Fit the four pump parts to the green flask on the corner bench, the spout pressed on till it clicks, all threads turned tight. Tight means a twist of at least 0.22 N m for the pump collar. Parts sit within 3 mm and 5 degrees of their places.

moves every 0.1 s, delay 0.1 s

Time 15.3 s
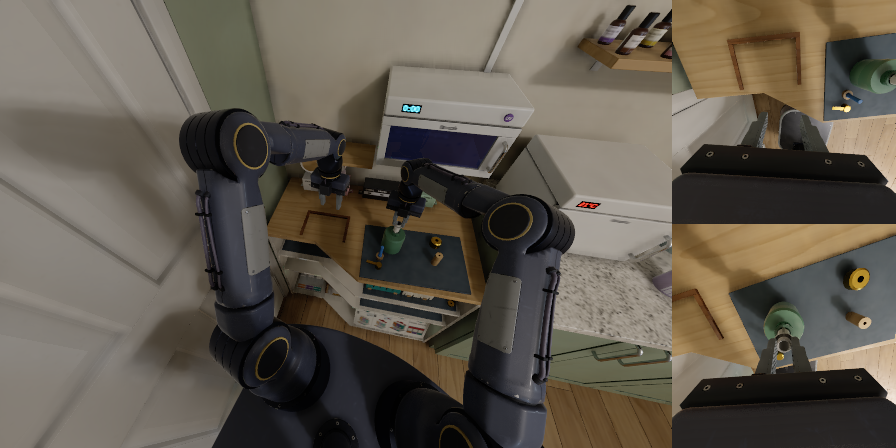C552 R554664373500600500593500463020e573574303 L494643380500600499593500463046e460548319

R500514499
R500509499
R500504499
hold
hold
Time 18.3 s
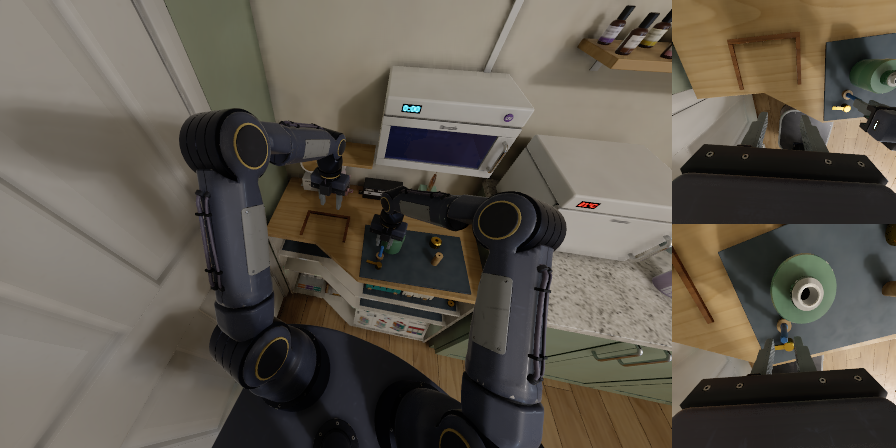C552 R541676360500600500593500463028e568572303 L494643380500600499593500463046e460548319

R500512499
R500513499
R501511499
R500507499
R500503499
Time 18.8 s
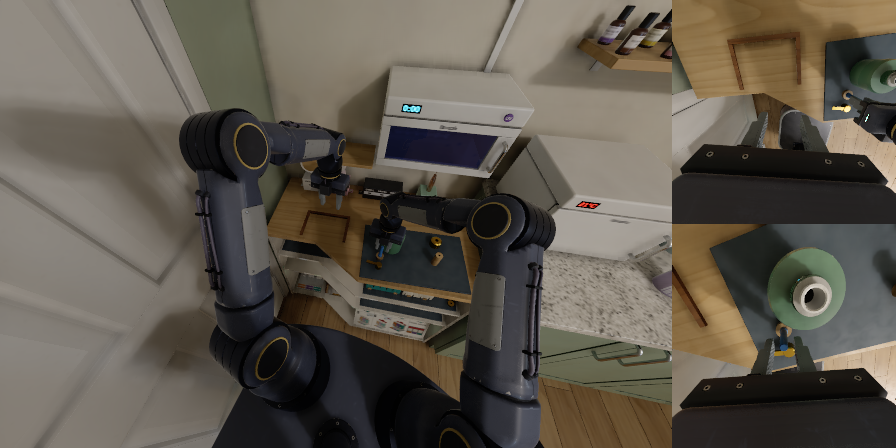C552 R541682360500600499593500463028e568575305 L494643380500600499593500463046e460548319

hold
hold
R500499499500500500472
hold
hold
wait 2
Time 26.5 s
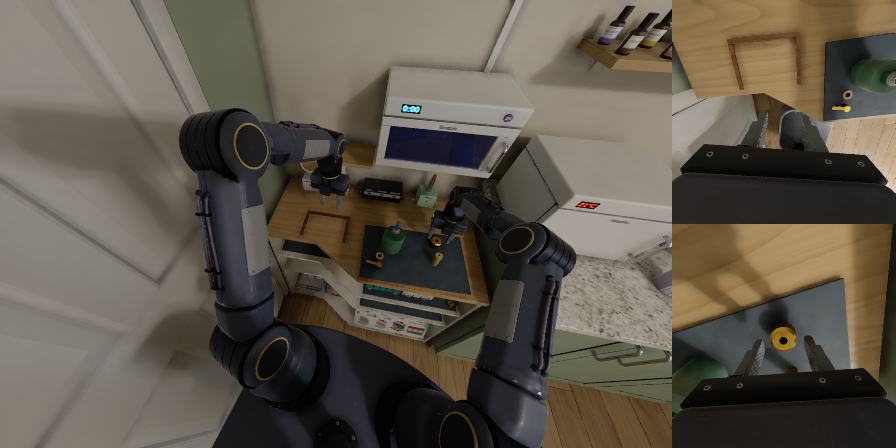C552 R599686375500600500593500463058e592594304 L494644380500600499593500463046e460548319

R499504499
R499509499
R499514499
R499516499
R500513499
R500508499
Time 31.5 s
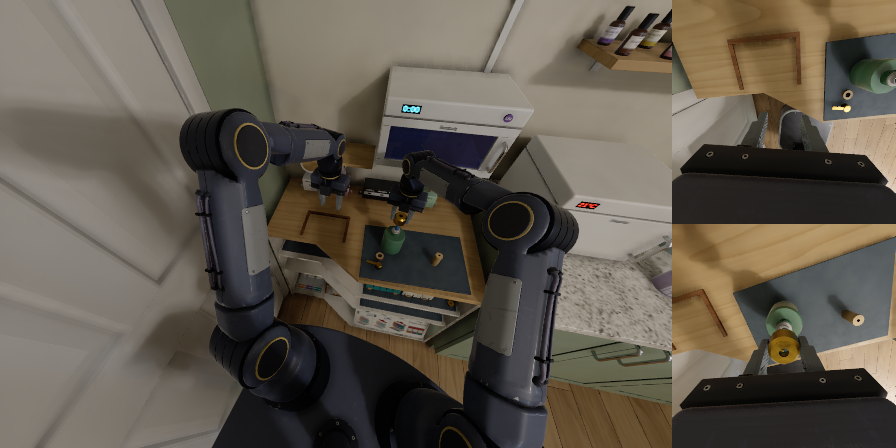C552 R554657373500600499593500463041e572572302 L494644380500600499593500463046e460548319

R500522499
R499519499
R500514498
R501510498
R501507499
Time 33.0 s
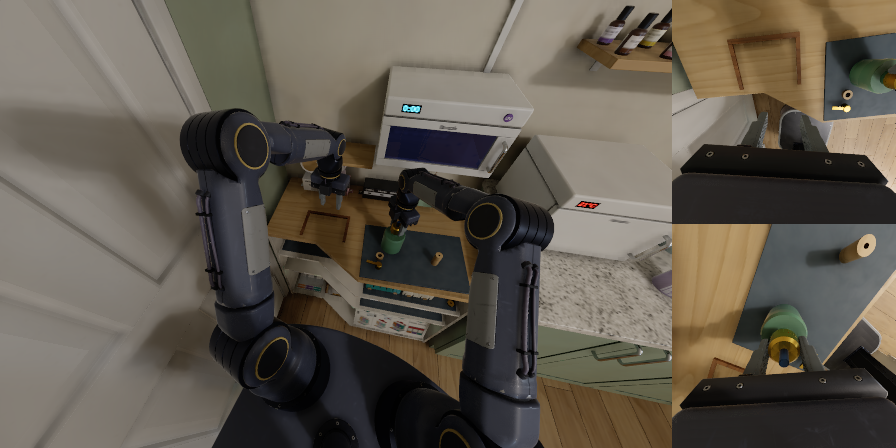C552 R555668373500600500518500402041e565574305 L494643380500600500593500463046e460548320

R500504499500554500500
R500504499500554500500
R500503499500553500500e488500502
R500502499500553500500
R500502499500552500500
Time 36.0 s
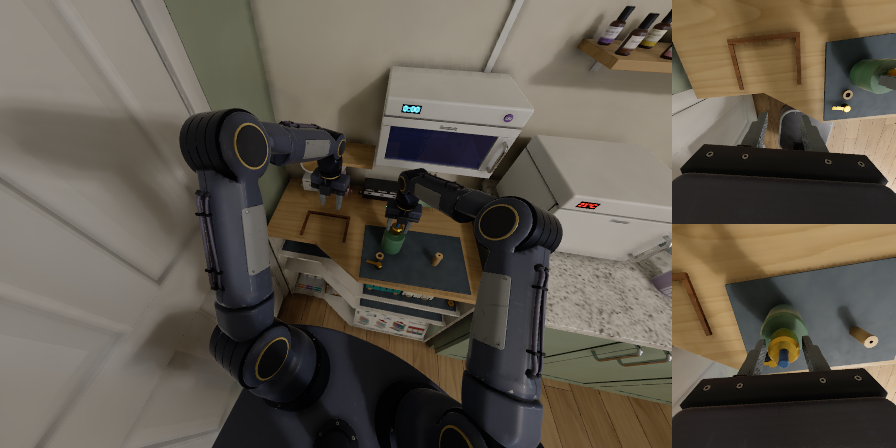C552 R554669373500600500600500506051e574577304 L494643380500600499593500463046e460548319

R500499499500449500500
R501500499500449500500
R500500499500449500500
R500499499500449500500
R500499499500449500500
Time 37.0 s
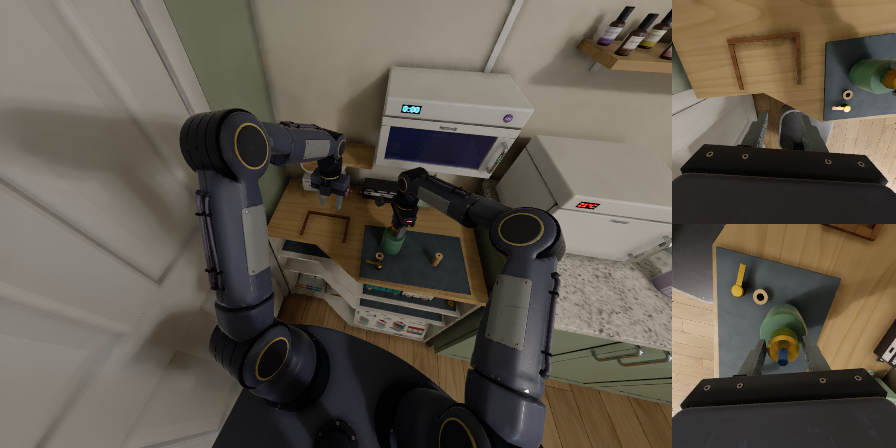C552 R554669373500600499458501591051e584585305 L494644380500600499593500463046e460548319

R500499499501451500500
R500499499501460500500
R500499499500471500500
R500500499500485500500
hold
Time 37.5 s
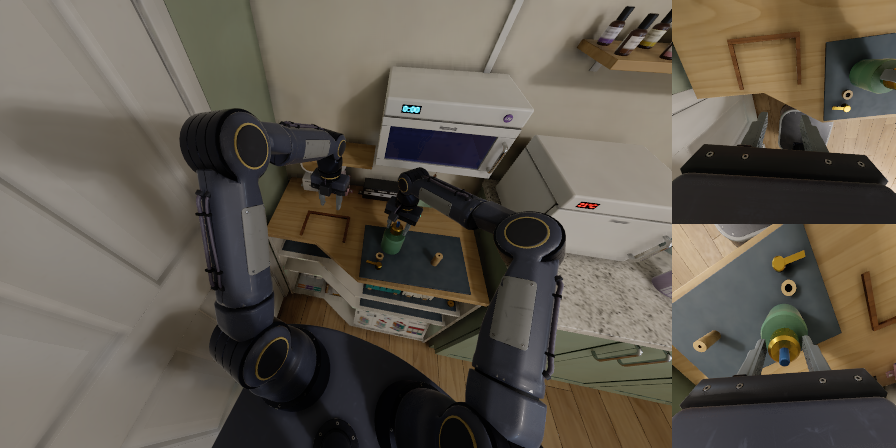C552 R554669373500600499412500548051e585587305 L494644380500600499593500463046e460548319

R500499499500499500500
R500499499500500500460
R499499499500500500460
R500499499500500500460
R500499499
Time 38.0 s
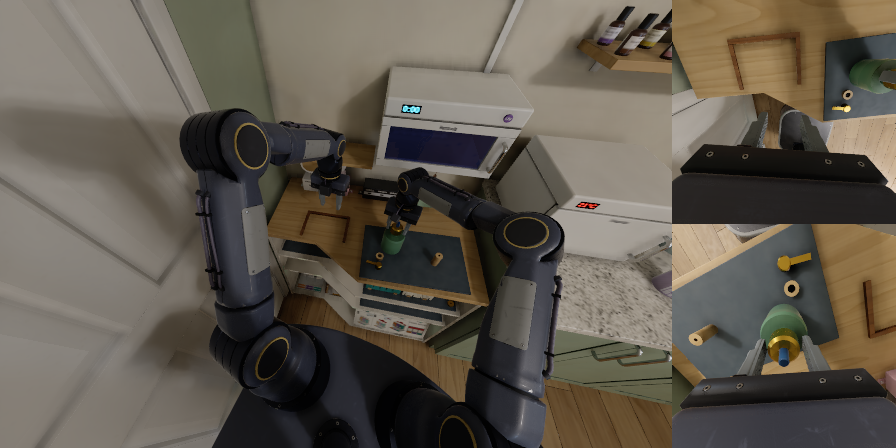C552 R554669373500600499412500547041e585588305 L494644380500600499593500463046e460548319

R500499499501500500460
hold
hold
hold
R500500499500522500500
R500501499500543500500e497500501
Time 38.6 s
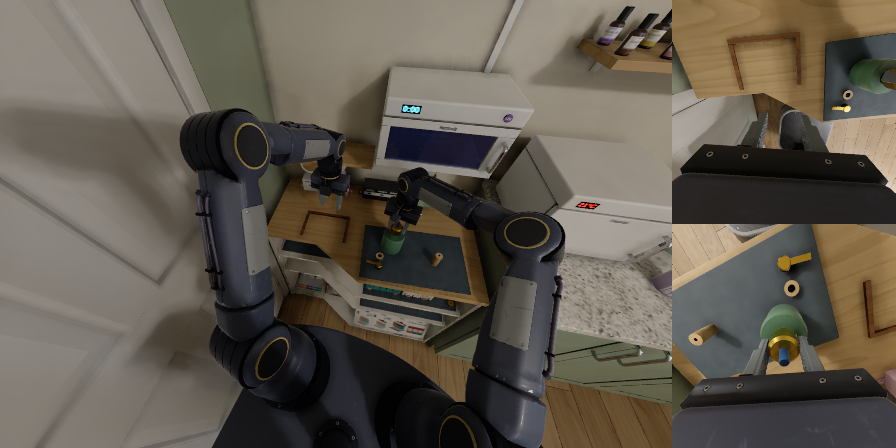C552 R554669373500600500418500557041e585587305 L494644380500600499593500463046e460548319

R500502499500551500500
R500502498500551500500
R500503498500552500500
R500504498500551500500
R500504498500552500500
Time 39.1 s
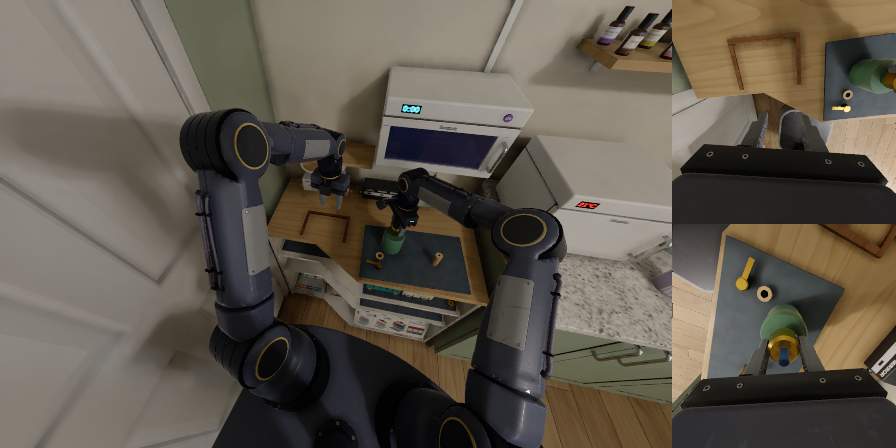C552 R554669373500600500500500600041e582583305 L494644380500600500593500463046e460548320

R500504498500552500500
R500504498500551500500
R500504498500552500500
R500504498499552500500e493499502
R500504498499552500500
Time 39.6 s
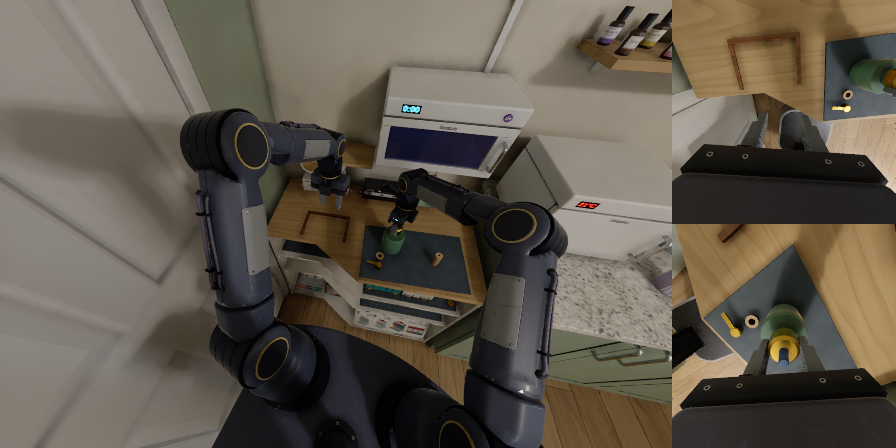C552 R554669373500600500577500564041e578580305 L494644380500600499593500463046e460548320

R500504498500552500500
R500504498500552500500
R500504498499551500500
R500504498499553500500
R500504498500552500500
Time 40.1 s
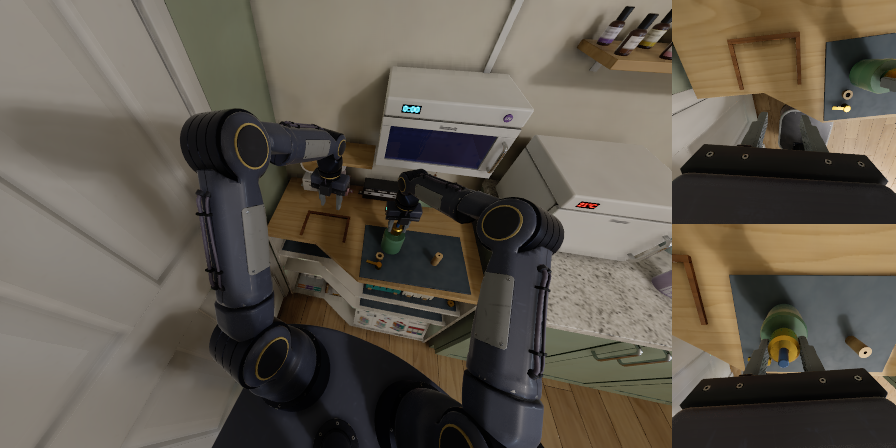C552 R554669373500600500593500463041e571576305 L494644380500600499593500463046e460548320

R500504498500552500500
R500504498499551500500
R500504499499551500500e491501502
R500504498500551500500
R500504498500551500500
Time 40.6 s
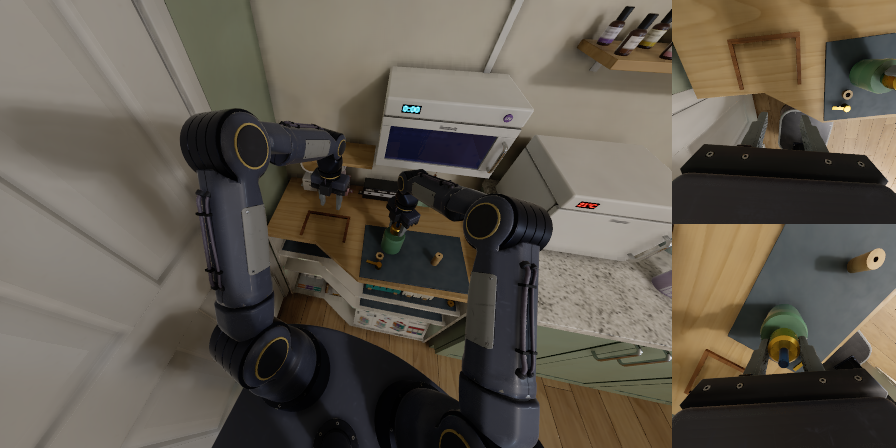C552 R554669373500600500532500405041e565574305 L494644380500600500593500463046e460548320

R500504499499552500500
R500504499500551500500
R500503498500551500500
R500503499500552500500
R500502499500551500500
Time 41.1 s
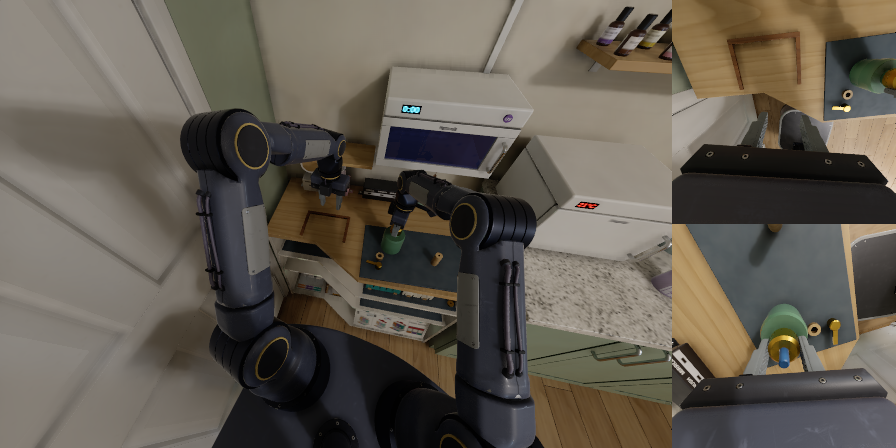C552 R554669373500600500433500426041e557573305 L494644380500600499593500463046e460548320

R501502499500551500500
R501501499500541500500
R501500498500530500510
R500500498500516500500
hold
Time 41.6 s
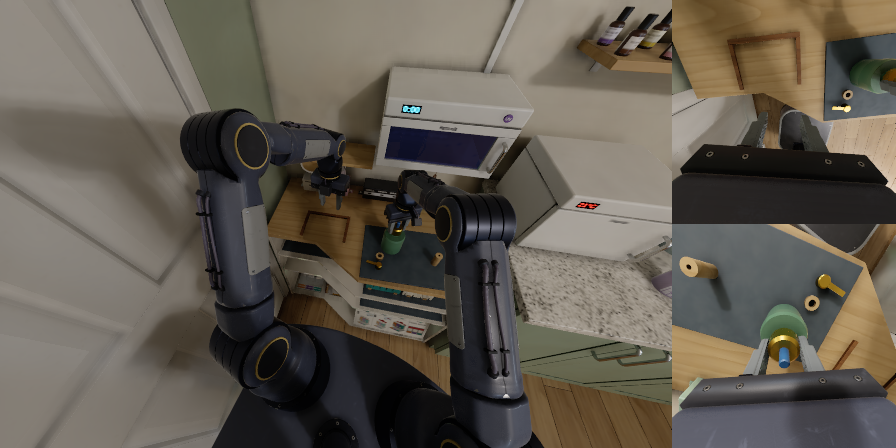C552 R554669373500600500402500482041e552572305 L494644380500600499593500463046e460548319

hold
hold
hold
R501499499500496500500
R501499499500479500500
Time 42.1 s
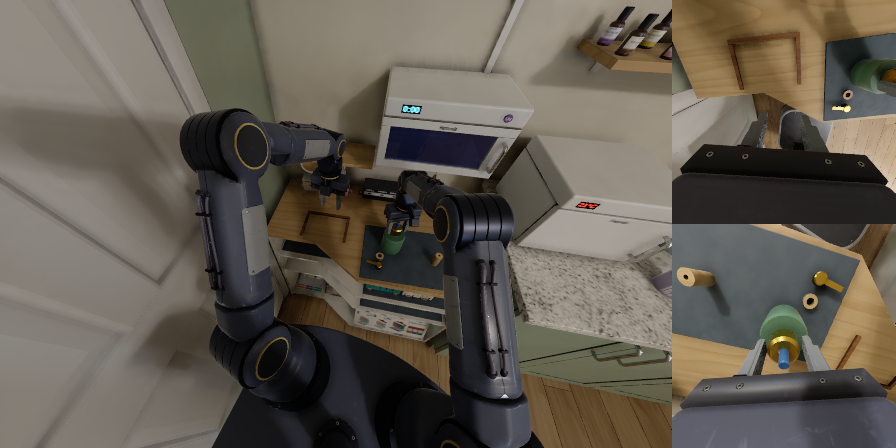C552 R554670373500600499402500483051e552573305 L494644380500600499593500463046e460548319

R500499499500460500500
R500499499500450501500
R501499499500448501500
R501499499501449500500
R500500499501449500500
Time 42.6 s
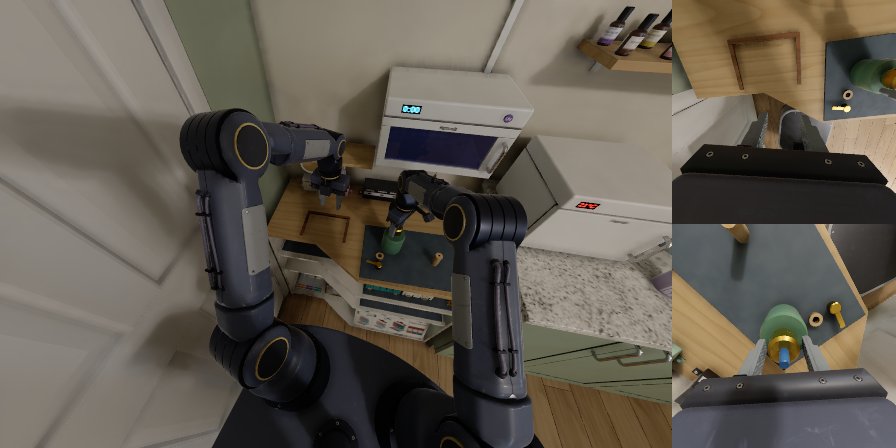C552 R554670373500600500444500417051e559573304 L494644380500600499593500463046e460548319

R500500499500449500500
R500499499500449500500
R500499499500449500500
R500499498500449501500
R501499499500449501500
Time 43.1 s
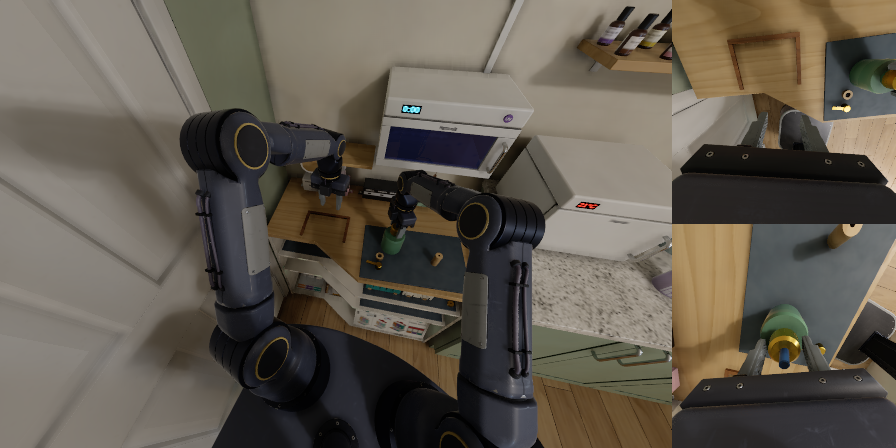C552 R554670373500600500546500411051e566574304 L494644380500600499593500463046e460548319

R501499499500450500500
R500500499500449500500
R500500499500449500500e514509501
R500499499500448500500
R500499499500448500500
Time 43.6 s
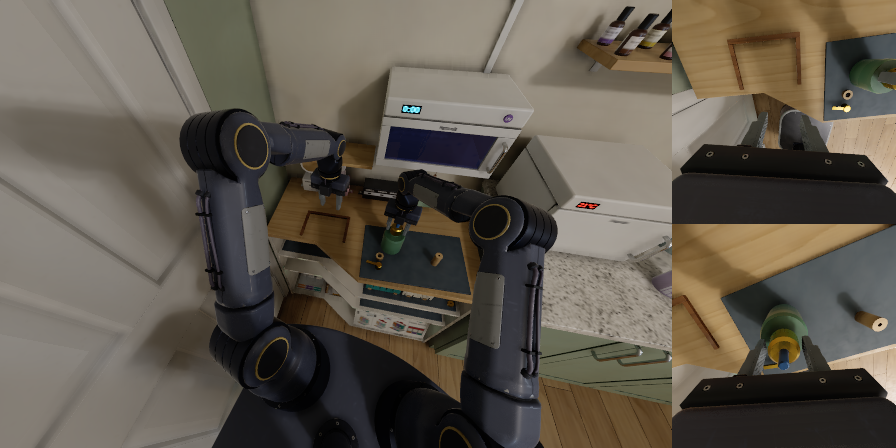C552 R554670373500600500597500477051e572577305 L494644380500600499593500463046e460548319

R500499498500450500500
R500499498501449500500
R501500499500448500500
R500499499500449500500
R500500499500448500500
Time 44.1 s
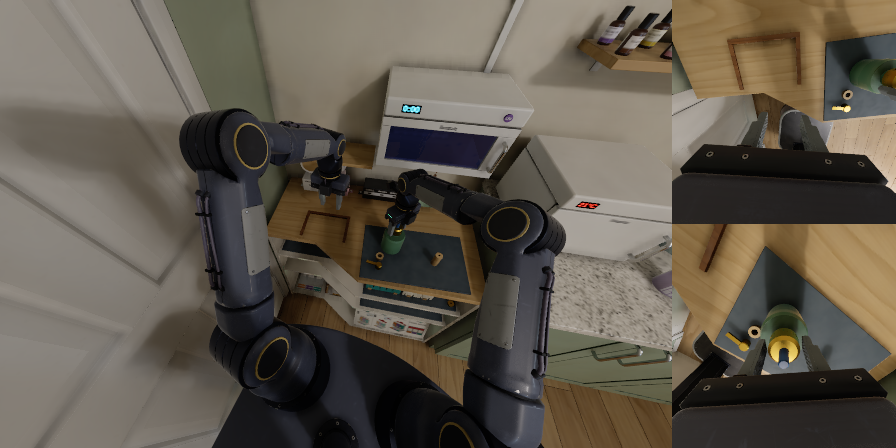C552 R554669373500600499574500567051e577580305 L494644380500600500593500463046e460548319

R500500499500449500500
R500500499500449500500e511511501
R500499499500450500500
R500499499500450501500
R500499498500449501500
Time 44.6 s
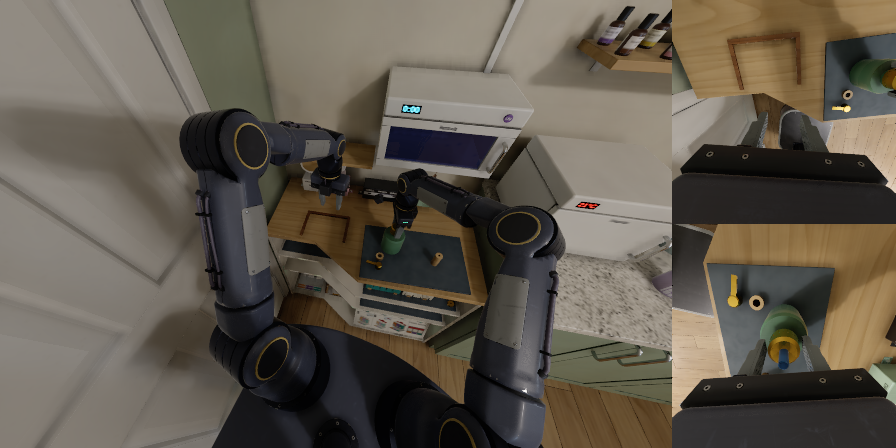C552 R554670373500600499486501599051e582584305 L494644380500600499593500463046e460548319

R500499498501449500500
R500499499501451500500
R500499499500459500500
R501500499500472500500
R500499499500484500500
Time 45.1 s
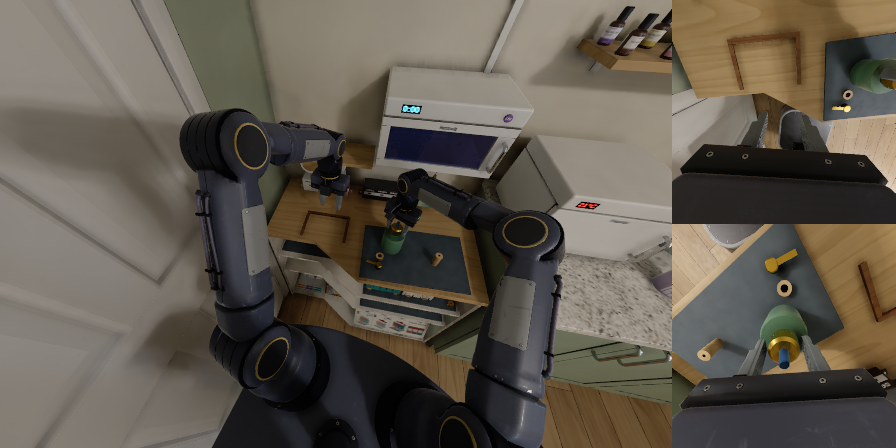C552 R554670373500600499416500555051e585587305 L494644380500600499593500463046e460548319

R500499499
hold
R500500499501500500460
R500500499501500500460
R500499499500501500460
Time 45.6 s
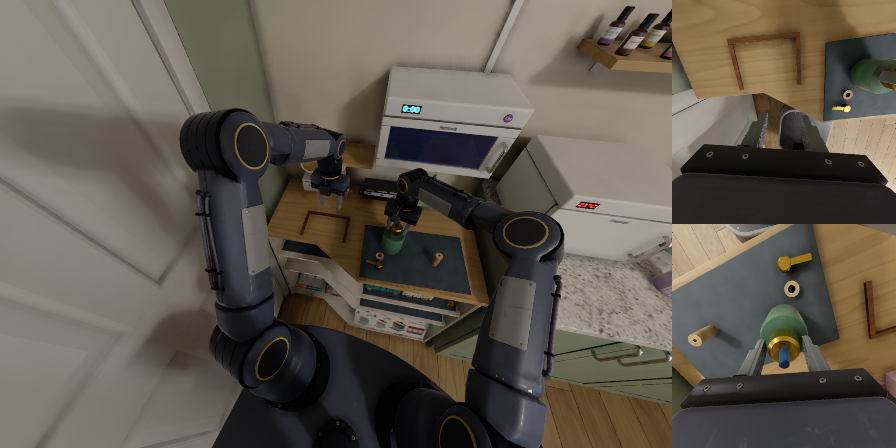C552 R554670373500600500411500547044e585587305 L494644380500600499593500463046e460548319

R500499499500501500460
R500499499500500500490
R500499499500500500490
R500499499500500500490
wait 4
R500500499500521500500
R500500499500543500500e496499501
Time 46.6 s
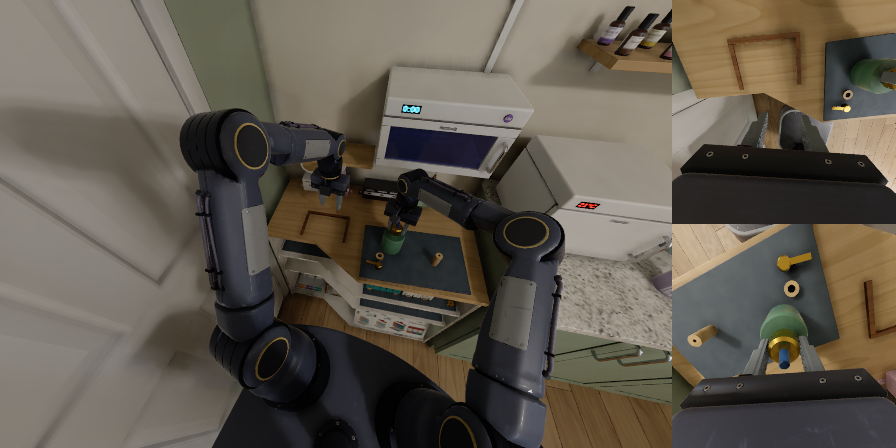C552 R554670373500600500413500550041e585587305 L494644380500600499593500463046e460548319

R500501499500551500500
R500502499500551500500
R500502499500553500500
R500503499500551500500
R500503499500551500500
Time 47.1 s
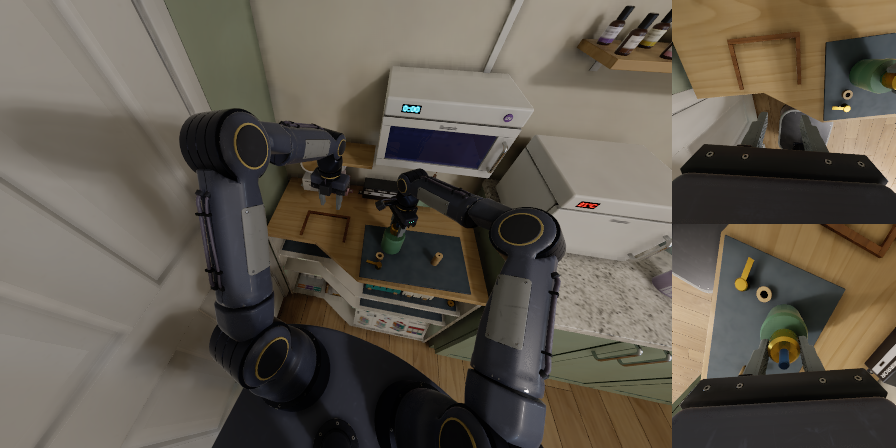C552 R554670373500600500491500600041e581583305 L494643380500600500593500463046e460548320

R500503499500552500500
R500503499500552500500
R500503498500551500500e494498501
R500503498500552500500
R500503498500551500500
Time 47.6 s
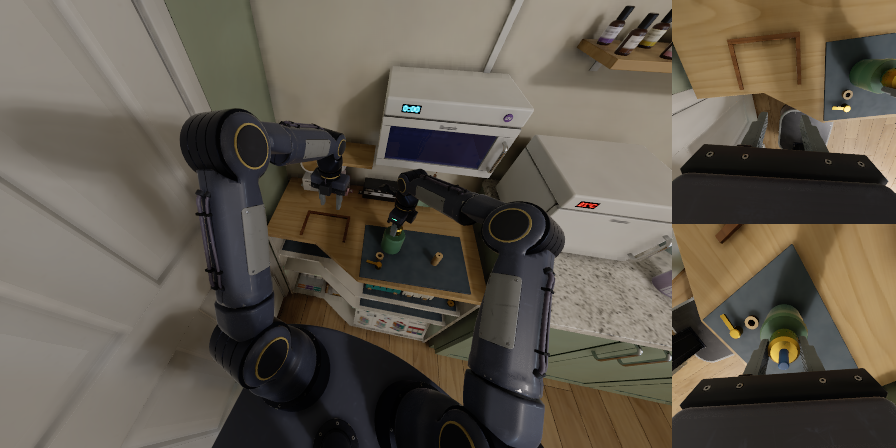C552 R554670373500600500583500555041e577580305 L494643380500600499593500463046e460548320

R500503498500551500500
R500503498500552500500
R500503498500552500500
R500503498500552500500
R500503498500551500500
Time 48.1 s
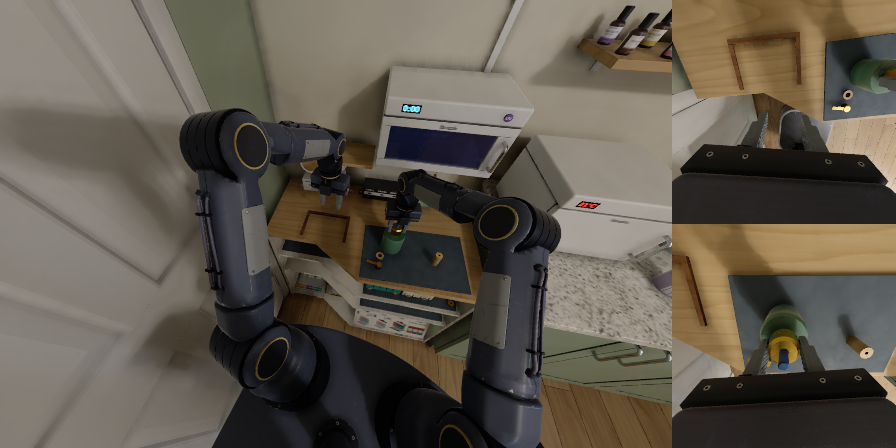C552 R554670373500600500596500472041e571576305 L494643380500600499593500463046e460548319

R500503498500552500500
R500503498500552500500
R500503498500552500500e490499502
R500503498500551500500
R500503498500551500500
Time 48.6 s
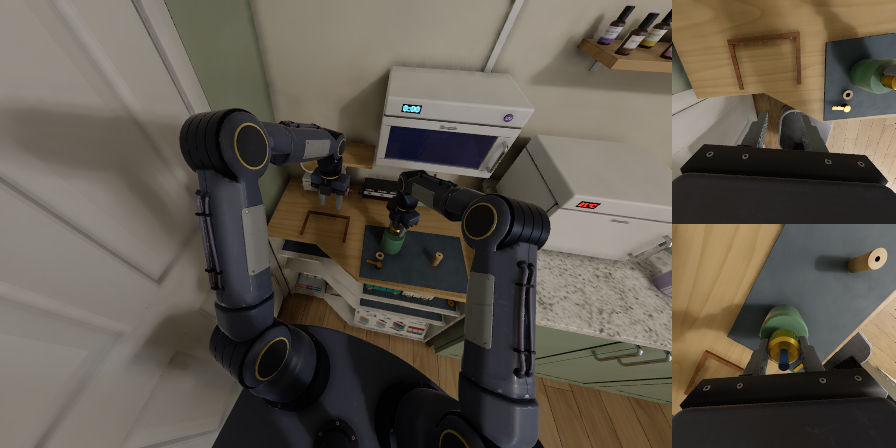C552 R554670373500600500523500403041e564574305 L494644380500600499593500463046e460548320

R500503498500552500500
R500503498500551500500
R500503498500552500500
R500502498500551500500
R500502498500552500500
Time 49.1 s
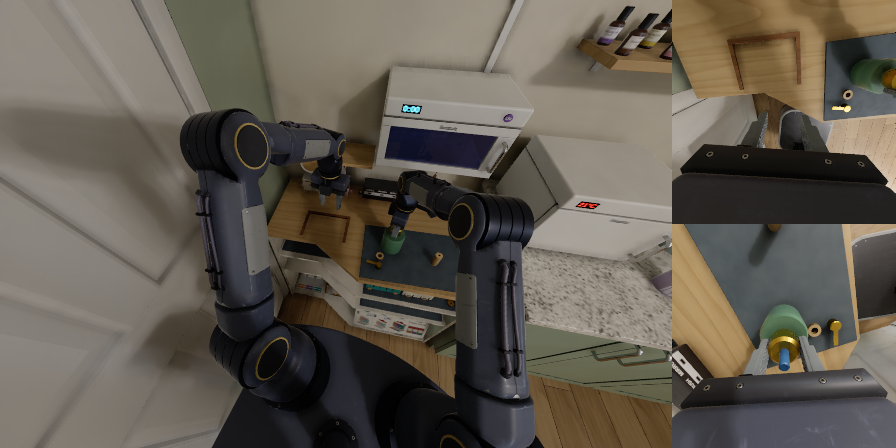C552 R554670373500600500440500420041e557573305 L494644380500600499593500463046e460548320

R500501498500550500500
R500500498500541500500
R500500498500529500510
R501499499500515500500
R501499499500505500500
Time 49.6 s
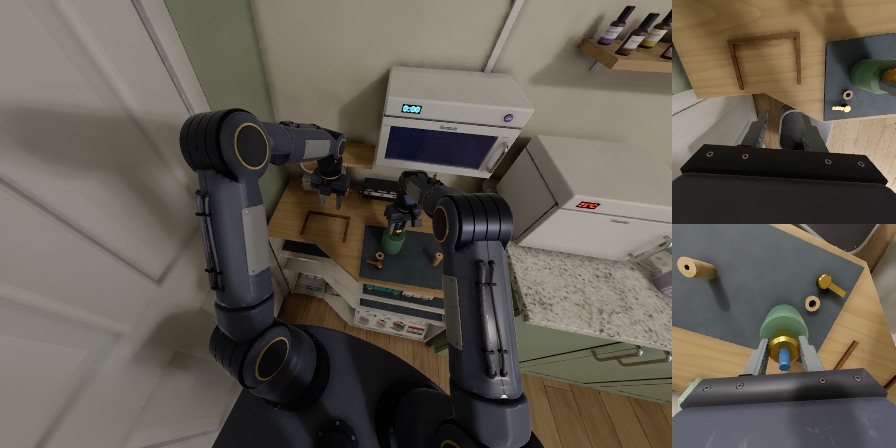C552 R554670373500600500402500482041e551572304 L494644380500600499593500463046e460548319

hold
R500499498500496500500
R500499498500478500500
R500499499500459500500
R500500499500450500500
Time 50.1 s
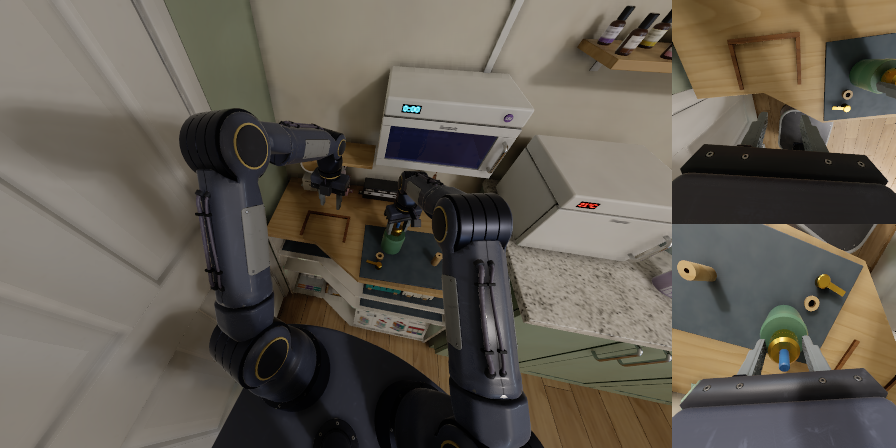C552 R554670373500600500408500462051e553572304 L494644380500600499593500463046e460548319

R501500499500449500500
R500499499500449500500
R500499499500449501500
R500499499500450501500
R501499499500450500500
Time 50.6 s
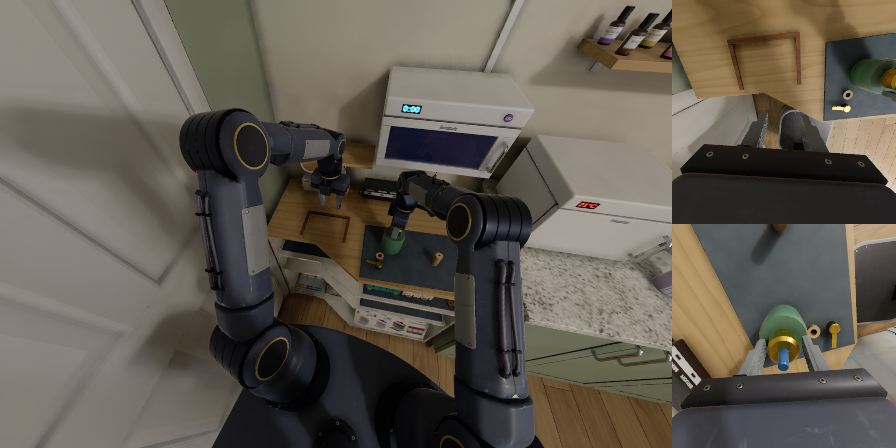C552 R554670373500600500488500401051e560573305 L494644380500600499593500463046e460548319

R500499499500448500500
R500499499500448500500
R501499499500450500500
R500499499500449500500
R500500499500448501500
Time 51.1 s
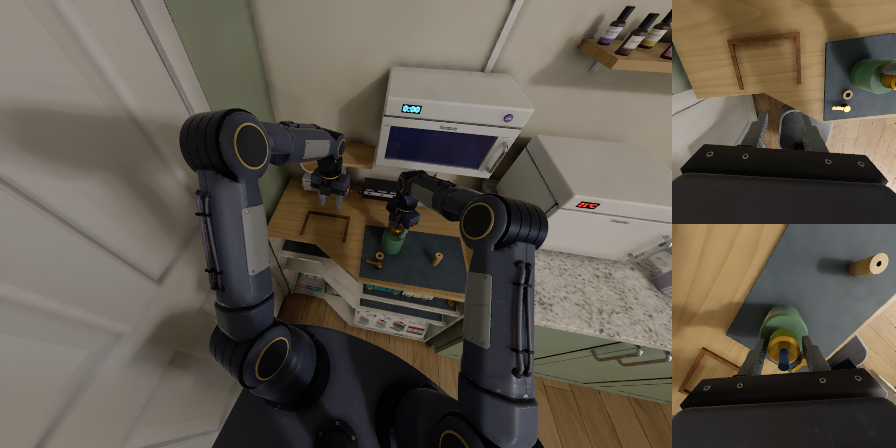C552 R554670373500600500575499434051e567575305 L494644380500600499593500463046e460548319

R500500498500448501500e516508501
R501500498500448500500
R500499499501448500500
R499499499500449500500
R500499499500449500500
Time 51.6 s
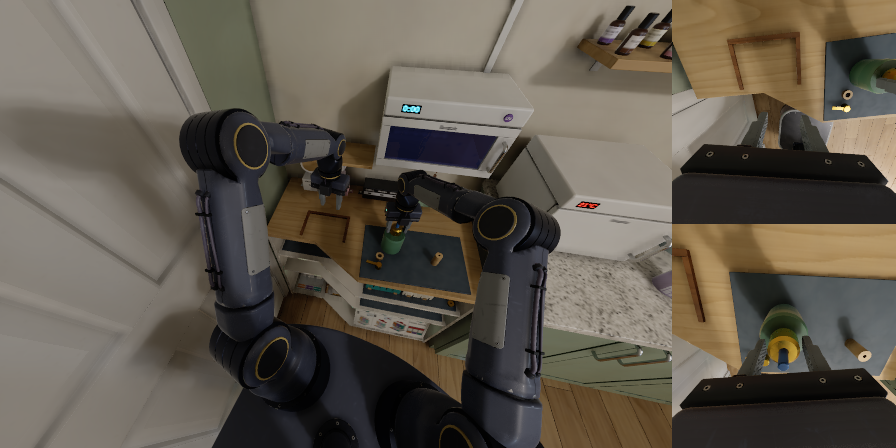C552 R554670373500600500599500516051e574578305 L494644380500600499593500463046e460548319

R500499499500450500500
R501500499500449500500
R500500499500449500500
R500499499500449501500
R499499499500448501500
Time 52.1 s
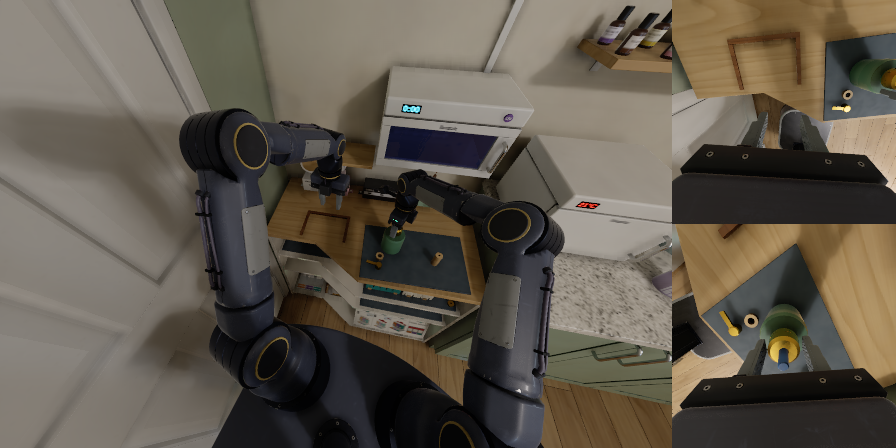C552 R554670373500600499543500590051e579581305 L494644380500600499593500463046e460548319

R500499499501448500500e511510501
R500499498501448500500
R501500498500449500500
R500500499500449500500
R500499499500451500500
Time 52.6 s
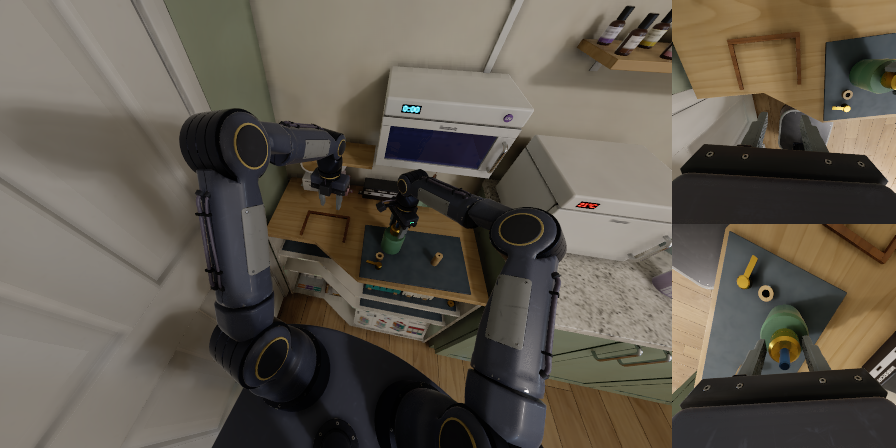C552 R554670373500600499450501587051e583585305 L494644380500600499593500463046e460548319

R500499499501459500500
R500499499501471500500
R500499499500485500500
R500499499500495500500
hold
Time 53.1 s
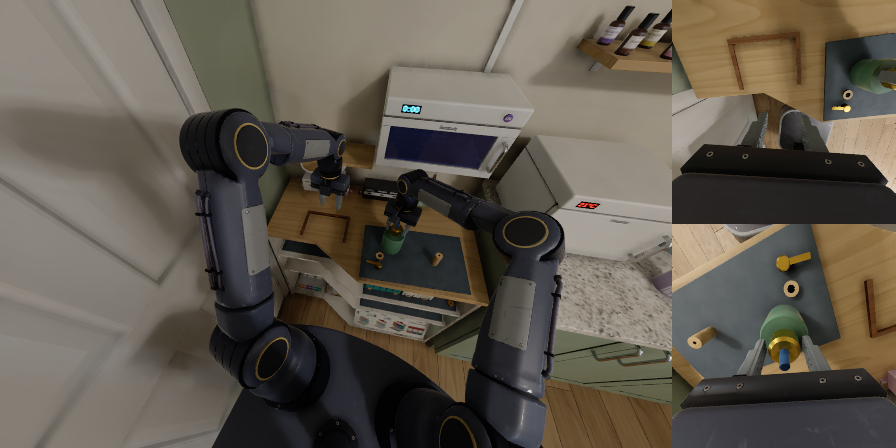C552 R554670373500600500412500547051e585587305 L494644380500600499593500463046e460548319

R500499499500500500460
R500499499500500500460
R500500499500500500460
R500500499500500500460
R500500499500500500490
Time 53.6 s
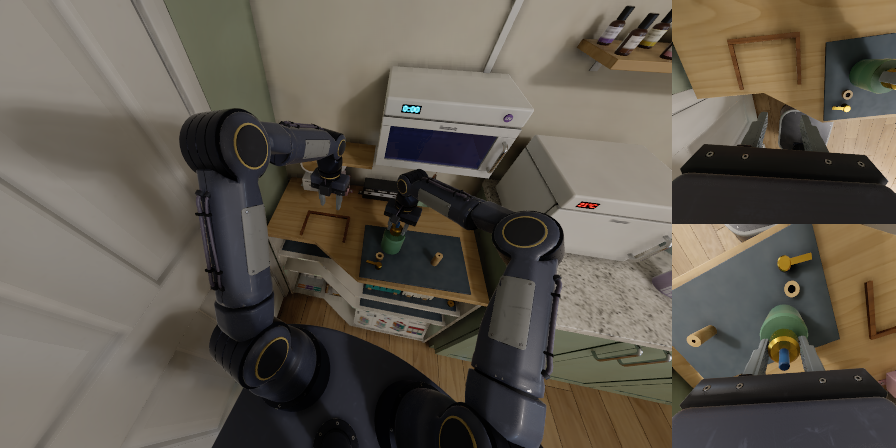C552 R554670373500600500412500547041e585587305 L494644380500600499593500463046e460548319

R500500499500500500490
R500500499500500500490
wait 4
R500501499500511500500
R500503499500529500500
R500504499500542500500
R500505499500546500500
R501505499500548500500
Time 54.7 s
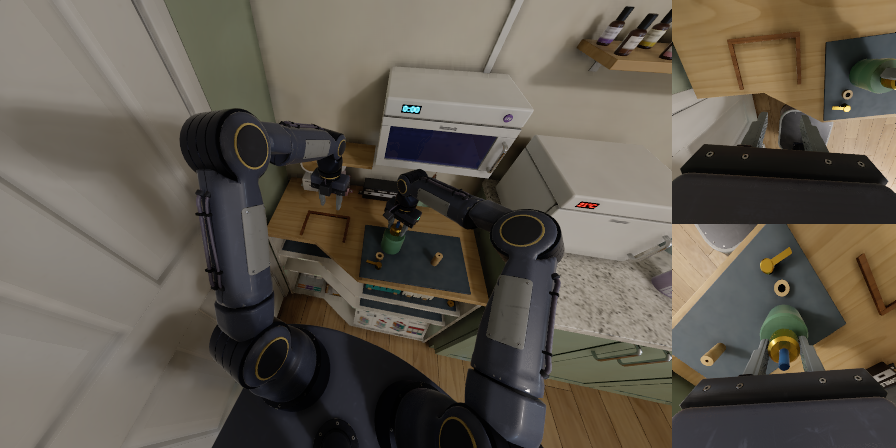C552 R554670373500600500441500581041e582585305 L494644380500600500593500463046e460548320

R501505499500547500500
R501504499500547500500
R501504499500547500500
R501504499500546500500
R501504499500547500500
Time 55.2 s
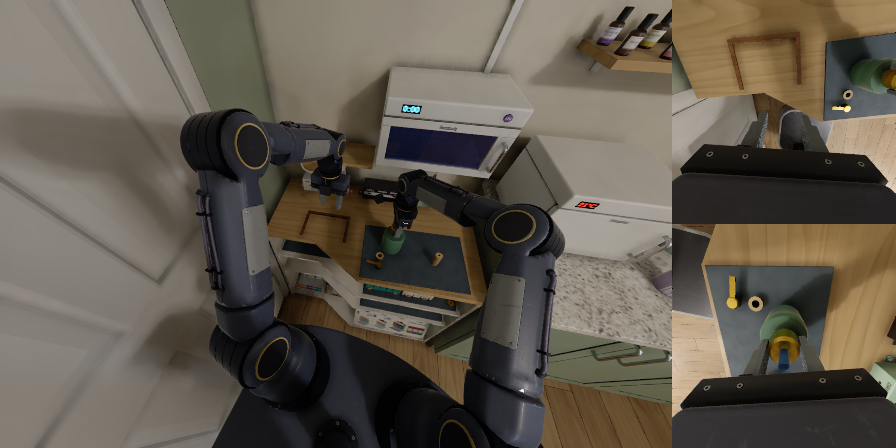C552 R554670373500600500532500595041e578581305 L494644380500600499593500463046e460548320

R501504499500548500500
R501503499500547500500
R501504498499546500500
R501504498499546500500
R501504498499548500500
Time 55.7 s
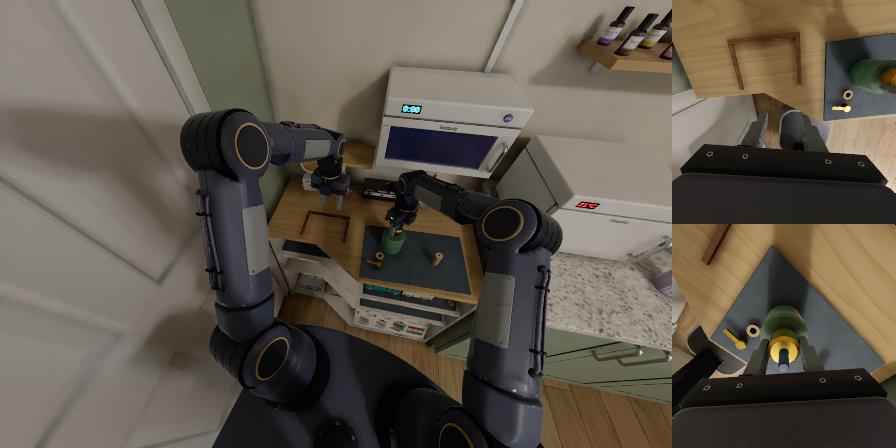C552 R554670373500600500590500544041e573578305 L494644380500600499593500463046e460548320

R501504498499548500500
R501504498499547500500
R501504498499546500500
R501504498500546500500
R501503498500547500500
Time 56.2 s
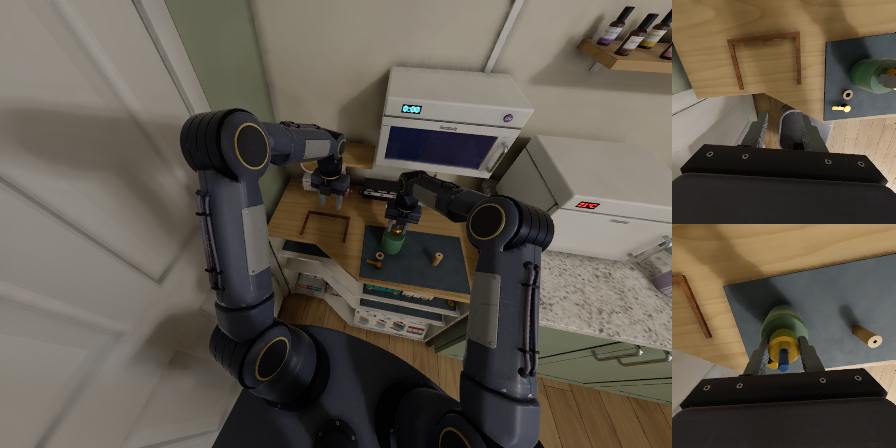C552 R554670373500600500587500451041e567575305 L494644380500600499593500463046e460548320

R501504498499547500500
R501504498499547500500
R501504498500547500500
R501504498500546499500
R501504498499547499500
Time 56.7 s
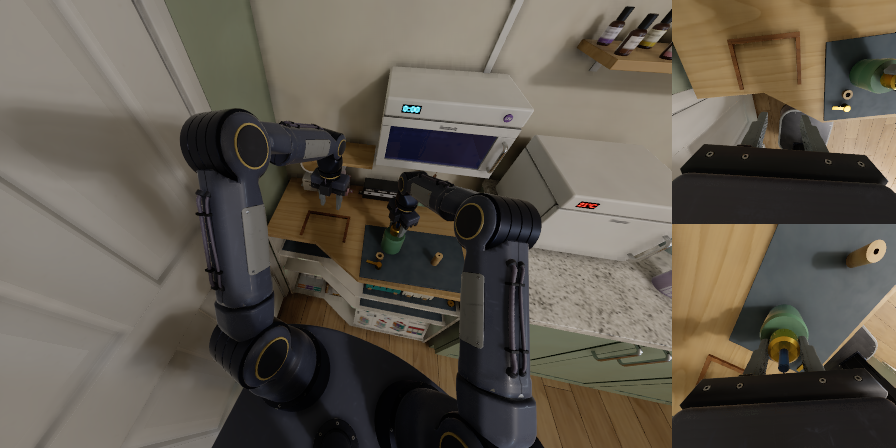C552 R554670373500600500527500404041e560573305 L494644380500600499593500463046e460548320

R501504498499547500500
R500504498500548500500
R501504498499547500500
R501504498499547500500
R501504498499548500500
